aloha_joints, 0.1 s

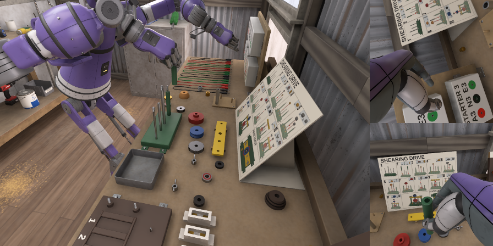R joints 125 70 -74 118 -95 63 -109, 518 -179 297, 8 57 -82, 99 -14 0, 6, tips 15 31 124, 16 59 125, 6 45 62, -10 43 56. L joints 148 55 -117 115 45 -65 13, 605 276 240, 46 68 -57, -78 62 11, 17, tips 15 -25 124, 15 -69 126, 6 -44 74, -10 -40 66. Torso joints 404. Base. Camera 822 -759 529, -34 74 -58, 91 41 0
[2.585, 0.957, -2.051, 2.003, 0.782, -1.131, 0.225, 0.18, 0.015, -0.025, 0.124, 0.015, -0.069, 0.126, 0.006, -0.044, 0.074, -0.010, -0.040, 0.066, 2.182, 1.221, -1.285, 2.051, -1.650, 1.093, -1.895, 0.06, 0.015, 0.031, 0.124, 0.016, 0.059, 0.125, 0.006, 0.045, 0.062, -0.010, 0.043, 0.056, 0.404, 0.000, 0.000, 0.000]

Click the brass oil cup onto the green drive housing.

[2.585, 0.957, -2.051, 2.003, 0.781, -1.130, 0.225, 0.17, 0.015, -0.024, 0.124, 0.015, -0.069, 0.126, 0.006, -0.044, 0.074, -0.010, -0.040, 0.066, 2.182, 1.221, -1.285, 2.050, -1.649, 1.094, -1.897, 0.00, 0.016, 0.041, 0.121, 0.018, 0.048, 0.122, 0.006, 0.045, 0.062, -0.010, 0.043, 0.056, 0.404, -0.002, 0.017, -0.102]
